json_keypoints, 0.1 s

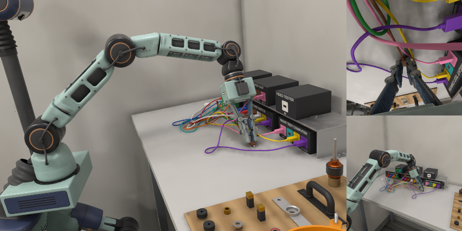R 677 -40 29, 9 -45 -89, 98 19 0, 11. Base. Camera 464 -976 444, -2 95 -32, 99 -3 -14
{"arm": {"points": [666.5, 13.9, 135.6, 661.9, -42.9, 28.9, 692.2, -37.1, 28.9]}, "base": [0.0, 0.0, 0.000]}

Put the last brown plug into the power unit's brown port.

{"arm": {"points": [666.3, 13.8, 139.1, 667.2, -42.0, 32.4, 686.8, -38.1, 32.5]}}
